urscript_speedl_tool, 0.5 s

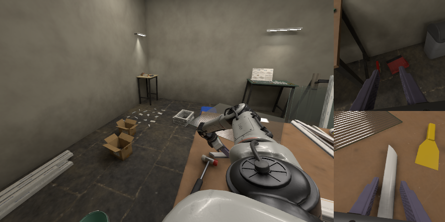R 391 573 619, 71 71 -1, -1 -1 -100, 48. L -627 481 -585, -36 70 -61, -86 -1 50, 44. Base. Head -60 24. Camera 596, 0 41 91, 100 0 0

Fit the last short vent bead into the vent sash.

speedl(in_tool([0.003, -0.001, 0.002, 0.01, 0.00, 0.01]), a=5) # right
rq_move(240) # right
speedl(in_tool([0.000, 0.000, 0.000, 0.00, 0.00, 0.00]), a=5) # left
rq_move(168) # left
set_base([0.000, 0.000, 0.000])
set_head([0.00, 0.00])
